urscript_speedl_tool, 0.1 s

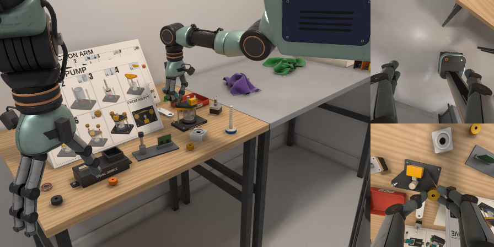R -50 469 1156, 0 100 0, -59 0 -80, 17, tips 0 -17 145, 12 17 146, -12 17 146. L -205 321 420, 0 100 0, 45 0 89, 126, tips 0 75 145, 12 -74 147, -12 -74 147. Base. Camera 586, -2 45 90, 100 5 0

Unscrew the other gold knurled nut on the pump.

speedl(in_tool([-0.004, -0.002, -0.009, 0.00, 0.00, -2.03]), a=5) # right
rq_move(250) # right
set_thumb([0.000, 0.000, 0.000]) # right
set_index([0.000, 0.000, 0.000]) # right
set_middle([0.000, 0.000, 0.000]) # right
speedl(in_tool([0.000, 0.000, 0.000, 0.00, 0.00, 0.00]), a=5) # left
rq_move(0) # left
set_thumb([0.000, 0.000, 0.000]) # left
set_index([0.000, 0.000, 0.000]) # left
set_middle([0.000, 0.000, 0.000]) # left
set_base([0.000, 0.000, 0.00])
